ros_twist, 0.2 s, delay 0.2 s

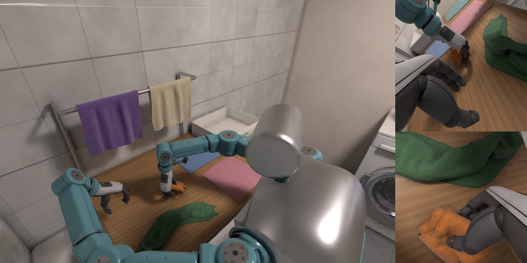R 565 34 47, 21 -50 -84, -32 78 -54, 25, tips 15 25 124, 21 65 126, 4 65 126. L 597 286 132, 0 -1 -100, 1 100 -1, 50, tips 15 -14 124, 21 -79 126, 4 -79 125. Base. Camera 30 456 762, 57 -64 -51, -75 -66 -1

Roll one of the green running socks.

right_twist: {linear: {x: -0.008, y: 0.014, z: 0.003}, angular: {x: 0.27, y: 0.11, z: -0.03}}
right_gripper: {position: 0.045}
right_thumb: {thumb_x: 0.000, thumb_y: 0.000, thumb_z: 0.000}
right_index: {index_x: 0.000, index_y: -0.006, index_z: 0.001}
right_middle: {middle_x: 0.000, middle_y: 0.000, middle_z: 0.000}
left_twist: {linear: {x: 0.000, y: 0.000, z: 0.000}, angular: {x: 0.00, y: 0.00, z: 0.00}}
left_gripper: {position: 0.050}
left_thumb: {thumb_x: 0.000, thumb_y: 0.000, thumb_z: 0.000}
left_index: {index_x: 0.000, index_y: 0.000, index_z: 0.000}
left_middle: {middle_x: 0.000, middle_y: 0.000, middle_z: 0.000}
cmd_vel: {linear: {x: 0.000, y: 0.000}, angular: {z: 0.00}}
